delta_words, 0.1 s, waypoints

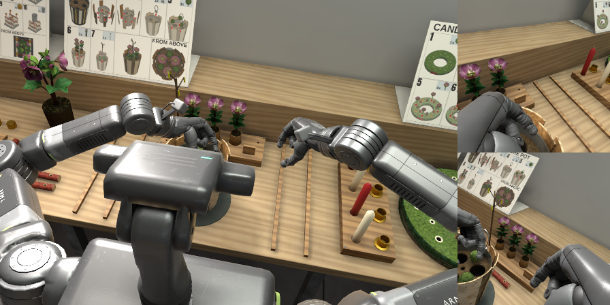R 162 622 591, -38 92 11, -11 -16 98, 22, tips 15 21 125, 15 73 126, 7 43 74, -10 40 66, -22 39 60. L -4 709 661, 56 77 -32, -41 -8 -91, 22, tips 15 -21 124, 15 -72 125, 6 -43 74, -10 -41 66, -22 -40 59. Base. Camera 1796, 4 73 68, 100 -6 0

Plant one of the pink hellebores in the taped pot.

R left 1 up 1 tipaway 0 open 1t500500500i500500500m500500500r500500500l500500500 L up 6 tipright 1 open 1t500500500i500500500m500500500r500500500l501501500 B500500500
